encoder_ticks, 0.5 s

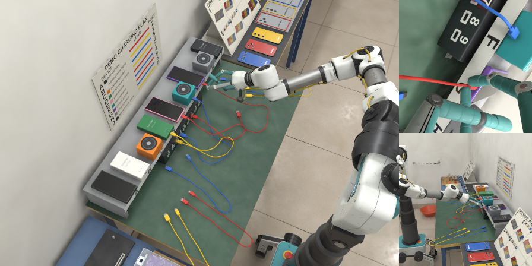R joints 28 71 -58 105 8 -30 72, 672 -420 116, 82 3 -57, 57 2 82, 34, tips 0 53 154, 11 4 199, -3 2 197. Torso joints 433. Base. Camera 223 572 1385, 25 -49 -83, -90 -44 -1
2370,2858,1392,3242,2134,1702,2872,34,0,53,154,11,4,199,-3,2,197,433,0,0,2048

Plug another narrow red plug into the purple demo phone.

2385,2842,1389,3238,2143,1676,2868,32,0,53,154,-1,4,196,9,-2,192,433,0,0,2048
